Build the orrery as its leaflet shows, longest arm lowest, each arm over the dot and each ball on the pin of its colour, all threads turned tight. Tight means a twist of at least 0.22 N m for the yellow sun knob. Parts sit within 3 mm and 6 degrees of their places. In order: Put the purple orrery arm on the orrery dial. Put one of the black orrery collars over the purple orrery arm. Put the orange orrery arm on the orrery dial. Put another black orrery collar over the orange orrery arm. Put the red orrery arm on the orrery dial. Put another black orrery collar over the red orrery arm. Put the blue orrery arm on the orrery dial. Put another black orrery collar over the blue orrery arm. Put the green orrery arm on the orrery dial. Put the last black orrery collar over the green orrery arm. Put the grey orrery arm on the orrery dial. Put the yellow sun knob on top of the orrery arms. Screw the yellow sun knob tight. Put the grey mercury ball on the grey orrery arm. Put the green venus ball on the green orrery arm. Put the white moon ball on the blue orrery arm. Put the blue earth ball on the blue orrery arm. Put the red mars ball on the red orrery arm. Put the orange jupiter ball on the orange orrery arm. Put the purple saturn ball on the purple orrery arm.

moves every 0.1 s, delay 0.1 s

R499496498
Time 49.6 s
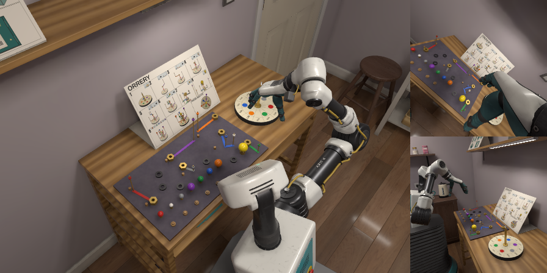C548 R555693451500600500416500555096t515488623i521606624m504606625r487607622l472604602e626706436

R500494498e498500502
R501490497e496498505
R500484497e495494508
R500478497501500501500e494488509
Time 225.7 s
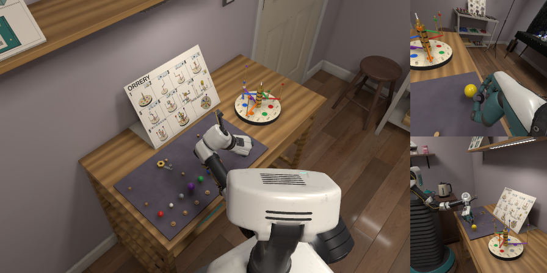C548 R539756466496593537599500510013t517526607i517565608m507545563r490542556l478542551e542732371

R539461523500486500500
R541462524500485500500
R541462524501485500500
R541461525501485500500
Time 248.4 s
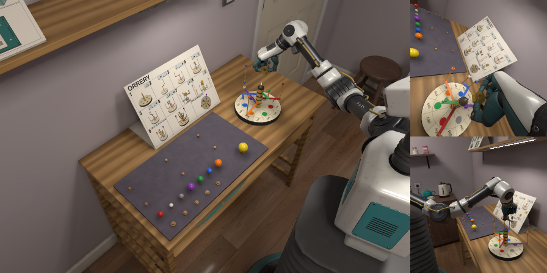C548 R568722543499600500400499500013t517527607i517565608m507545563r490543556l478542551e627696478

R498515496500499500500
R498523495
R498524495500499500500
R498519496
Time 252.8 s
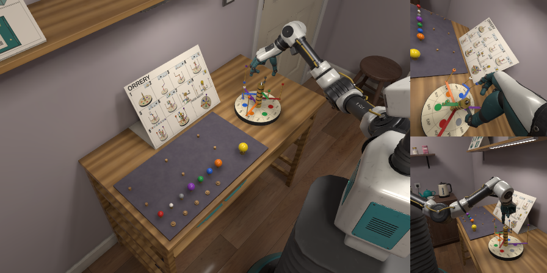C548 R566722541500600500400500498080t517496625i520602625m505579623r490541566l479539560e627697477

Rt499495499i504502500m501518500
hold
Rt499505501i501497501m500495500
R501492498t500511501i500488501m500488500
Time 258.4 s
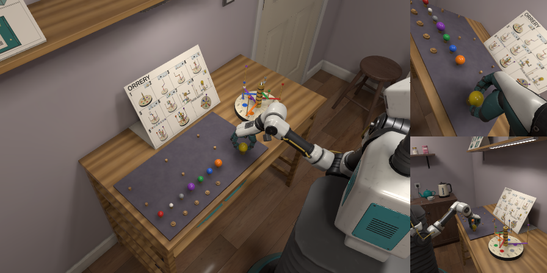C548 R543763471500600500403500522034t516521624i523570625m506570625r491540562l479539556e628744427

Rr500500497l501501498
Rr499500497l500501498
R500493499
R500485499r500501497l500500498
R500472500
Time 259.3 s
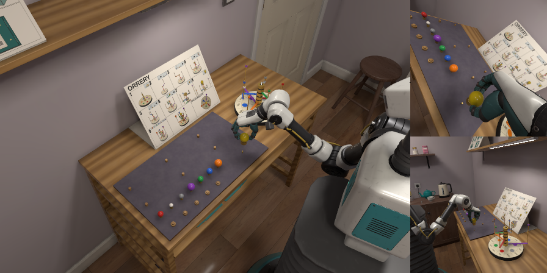C548 R543746473500600500402500522034t516521624i524570625m506570625r490541557l478541551e625741434

R510449528500494500500
R513456536500493500500
R515464543500492500500
R517473548500490500500
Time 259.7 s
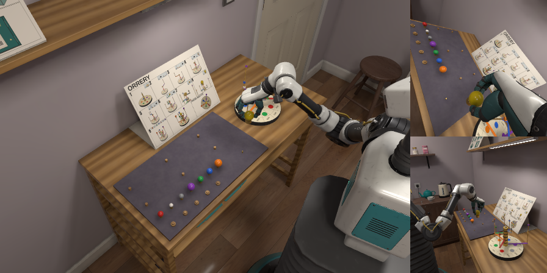C548 R548727486501600501401500513033t516522624i524570625m506570625r490543556l478541551e632726458

R518480552500490501500
R518484553500490501500
R519487555500489501500
R519488555500489500500
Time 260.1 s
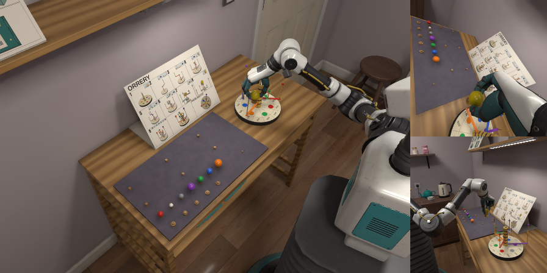C548 R555720507500600500400500499033t516522624i524570625m506570625r490543556l478541551e641707472

R519488555500489500500
R517489550501490500500
R515490544501491500500
R514493539501492500500
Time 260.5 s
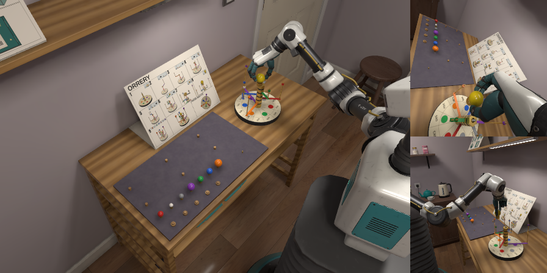C548 R562716530499600500401499484033t516522624i524570625m506570625r490543556l478541551e631699476

R512500530501493499500
R508508521501495499500
R504514510
R502514502501499499500
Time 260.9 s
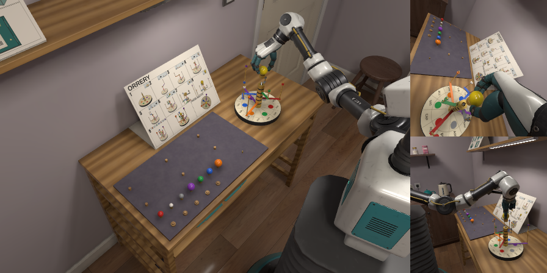C548 R566718542499600499403499476033t516522624i524570625m506570625r490543556l478541551e617689479

R502509499
hold
hold
hold
hold
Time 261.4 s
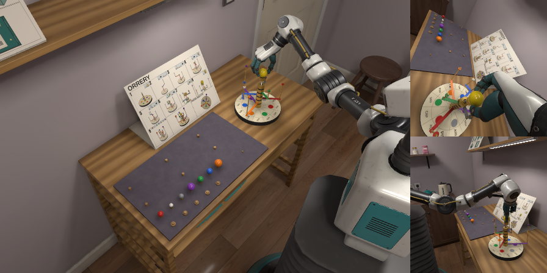C548 R566721543500600500403500475033t516522624i524570625m506570625r490543556l478541551e615689478

hold
hold
R502497496
R502497495
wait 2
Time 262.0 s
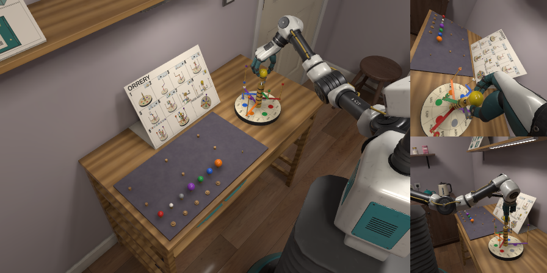C548 R567721542500600500403500475033t516522624i524570625m506570625r490543556l478541551e616690478

hold
R500498497
R500500496
R500501496
R500502496
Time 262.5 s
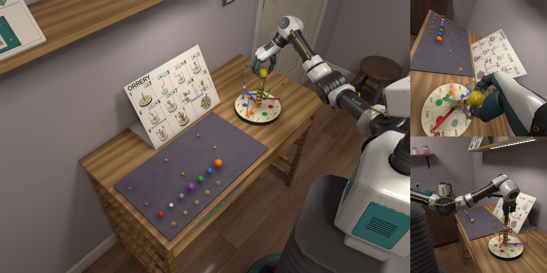C548 R566722542500600500403500475033t516522624i524570625m506570625r490543556l478541551e616691478

R500502496
R501502496
R501502497
R501501498
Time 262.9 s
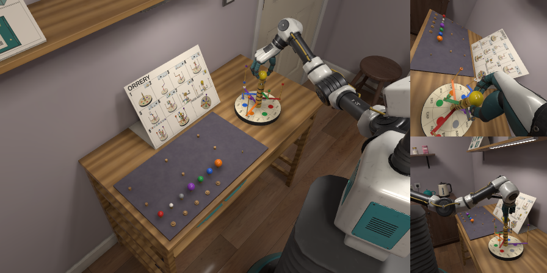C548 R566724541500600500403500475033t516522624i524570625m506570625r490543556l478541551e617692478

R500501498
R500501498
R501502497
R501502497
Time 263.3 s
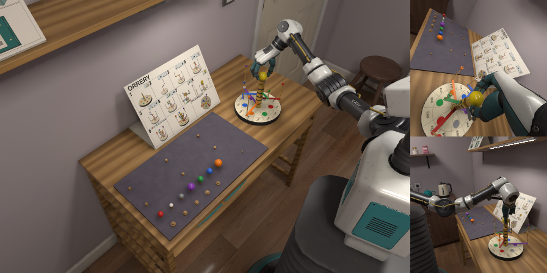C548 R566725542500600500403500475033t516521624i524570625m506570625r490543556l478541551e617692478

R501502498
R500501498
R500501497
R500497497
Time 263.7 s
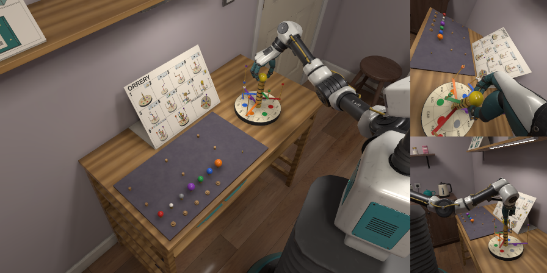C548 R567727541500600500403500475034t516521624i524570625m506570625r490543556l478541551e617693478

R501497498
Rt502518496m500492498
hold
hold
hold
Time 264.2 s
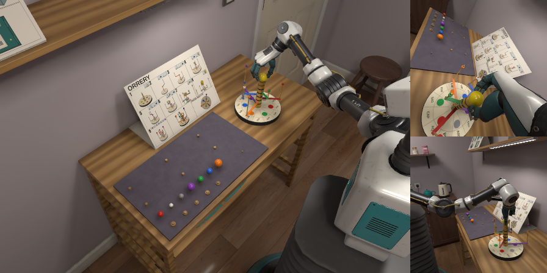C548 R566727541500600500403500475034t516521624i524569625m507569625r490543556l478541551e617693478

R500498498500512500500t502519495
R501498498500524500500t502520495m499491497
R501498498500534500500
R501498498500541500500i498491498
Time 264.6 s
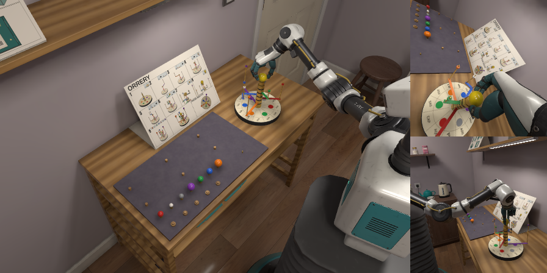C548 R567727541500600500400500496033t516521624i524570625m506569625r490543556l478541551e624697477

R500498498500545500500
R500498498500546501500
R500498498500547501500
R500498498500550500500
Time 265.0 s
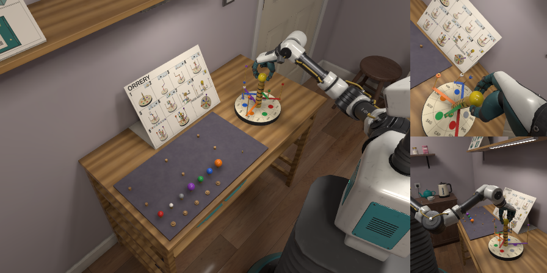C548 R567727542500600500417500555033t516521624i523570625m506569625r490543556l478541551e638704474

R500498498500553500500
R500498498500554500500
R501498498500554499500
R501498498499554499500
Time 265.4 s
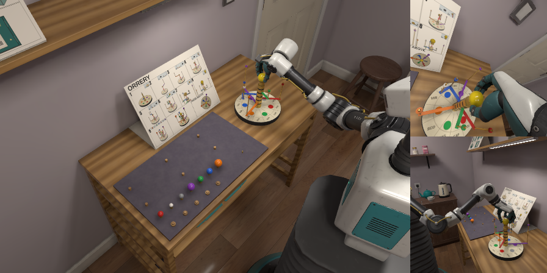C548 R567727542499600500475499597033t516521624i523570625m506569625r490543556l478541551e628714468

R501498498499554499500
R500498498499554499500
R500498497499553498500
R500498497500549498500
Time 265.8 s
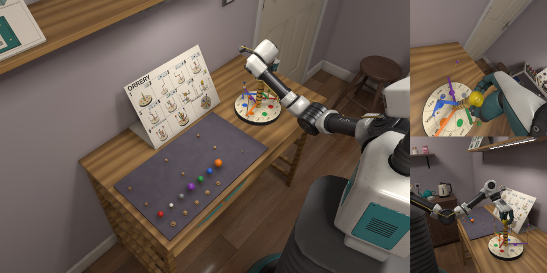C548 R567727542499600500548501588033t516521624i523570625m506569625r490543556l478541551e604714462

R500498497500545499500t501517496i500492498m500492497
R500498497500539499500t500507499i500497499m500497499
R500498497499531500500t500499500i500501500m500501500
R501498497499511500500t500497500i499503500m500502500
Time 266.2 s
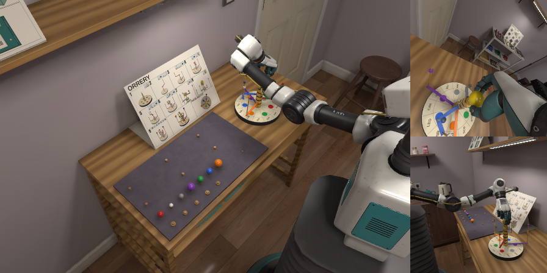C548 R567727542500600500589500545034t515521624i524570625m506570625r490543556l478541551e587699462

R501498497500488500500t501496500i499503500m500503500
R501498498500469500500
R501498498500461500500t500499500
R501498499500455500500i500501500m500502500
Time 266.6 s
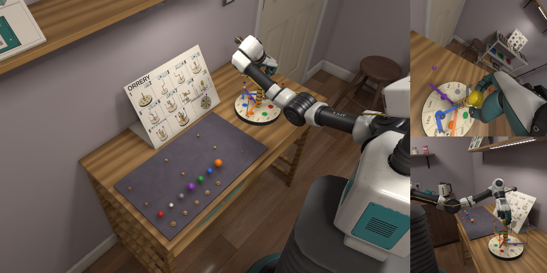C548 R567727541500600500578500562041t516517624i523574625m506573625r490543556l478541551e589702462

R500498499500451500500i501501500r500499502l500499504
R500498499500447500500i501501500r500498506l500499503
R500498499500445501500r500498505l501498506
R500498499500445501500i500501500r500497504
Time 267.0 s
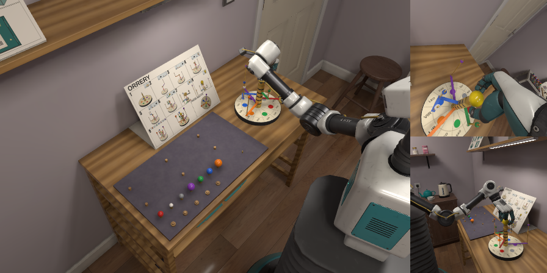C548 R567727541501600500519500598042t516518624i524575625m506575625r490541560l478540554e606715462

R500497499500445501500m501500500r500498503l501499504
R500497498500446501500r500499503l500500502
R500497498499447501500l500500502
R500497498499449501500
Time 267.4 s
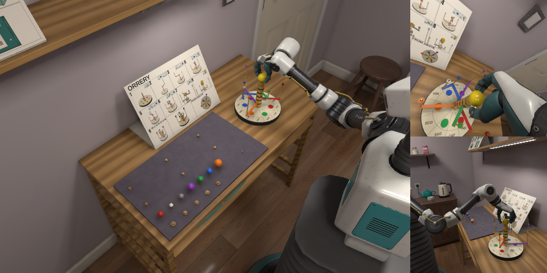C548 R567727541502600501445500583043t516518624i523575625m507575625r491539564l479539559e631712469

R499497499499452502500r500501501
R499497500499454502500r500501501
R500497500499455501500
R501498500500456501500r500500501
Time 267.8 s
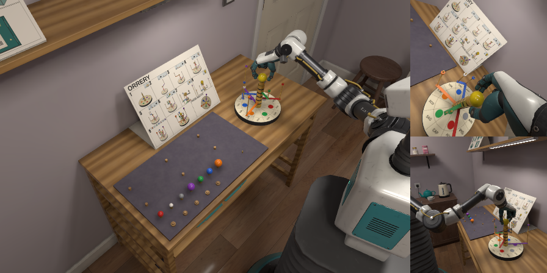C548 R567727541501600500405501530043t516518624i523575625m507575625r491540565l479539560e637703474

R500498499500458501500t499505500i500496500m500495500
R500498498500464501500
R499497496500474500500i500496500m500495500
R500497497501496500500t500501500i500501500m499500500
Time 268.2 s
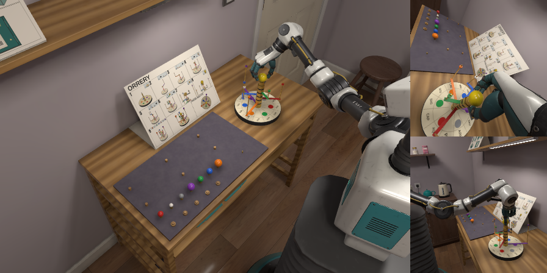C548 R567727542499600500403499477037t515520624i523572625m507571625r491540566l479539560e620694477

R501498497501516499500t500509499i500498500m500497499r499501499l500500499
R503498498501532499500t501518497i499494499m500494498r500500497l500500497
R502498498500540500500t502521495i499492498m500492497l501500497
R500498498500543501500i499492498m499491497r500500497
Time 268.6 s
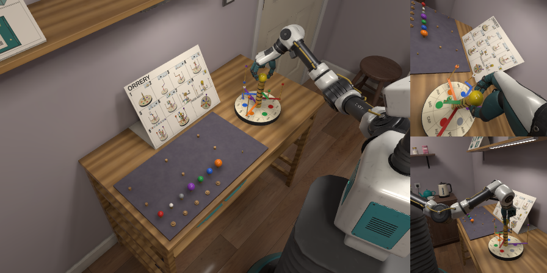C548 R567727542501600500400501501034t514522624i523571625m507571625r490540564l479539558e625698477

R499497497500545501500t503520495i499490498m499488496r500500497l501501497
R499497497500546501500
R499498498500549500500r500500497
R499498498500551500500t504519495r500500497l500500498
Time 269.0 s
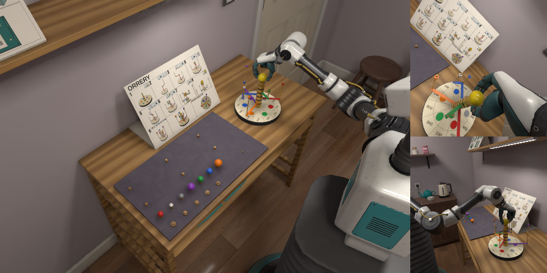C548 R567727541500600500420500560033t513522624i523571625m506570625r490540561l479540555e639704473

R500497498501553500500
R500497499501554500500t504518496i499491498m500490497r500501498l500500498
R500498499500555499500l500501498
R500498498500556499500t503518496r499501499
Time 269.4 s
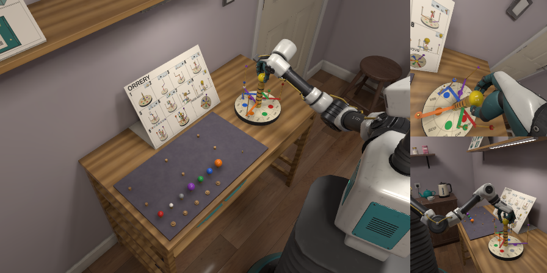C548 R567727542499600500482500598033t514522624i523571625m506570625r491540558l479540553e626715467

R500497498500556499500t503518496i499492498m500491497r499501499
R500497498500555499500t503517496l500501499
R500497498500551498500i499493499m500492498r500501499
R500497498500547498500t503516497r500501499
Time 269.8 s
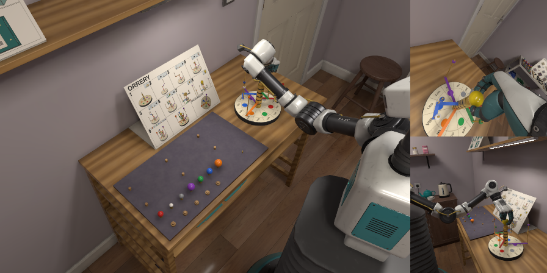C548 R567727541499600500556501583033t514522624i523570625m506569625r490541557l478541551e601713462

R500497498500543499500t502509499i500496500m500496499
R500497498500537499500t500501500i500499500m500499500r500500501
R500497497500521499500t501498500i500502500m500502500r500499501
R500498497500498500500t501497500i500504500m500504500
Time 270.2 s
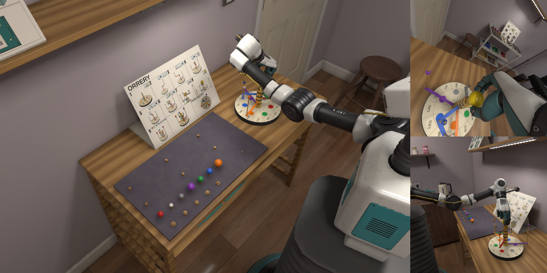C548 R567727542500600500591500541035t513520625i524571626m506570626r490542557l478542551e586697463

R500498498499477500500
R501498498499464500500
R501497498500457500500m500502500r500500502l500499501
R501498498500452500500r500498503l500500503
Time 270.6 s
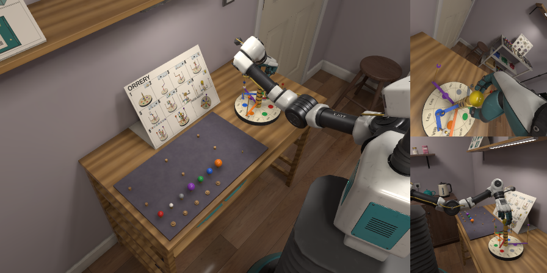C548 R567727541500600500573500569041t514518625i524574626m506574625r490541557l478542551e590704462

R500498499500448500500t501500500i500501500r500499506l500499503
R500498499500446500500r500499504l501498506
R500497499500445501500
R500497498500445501500r500500502l500500503
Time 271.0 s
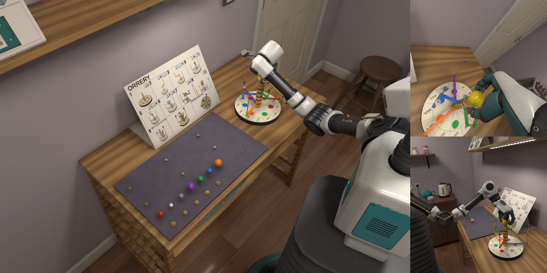C548 R567727542501600500508500600043t515518625i524575626m506575626r490540562l479540556e610716463

R500497498500445501500r500500502l500500502
R499497498500446501500r500500502
R499497499499448501500r500500502
R500497499499450501500l500500501
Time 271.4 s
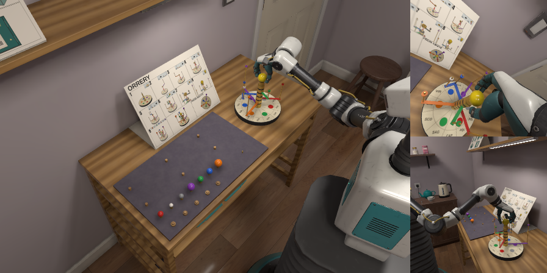C548 R567727541502600501436500577043t515518625i524575626m506575626r490540565l479539559e634711470

R500497500499453502500r500501501
R500496500499455502500
R500497500499456501500
R500497499500456501500t500505500i500495500m500495500
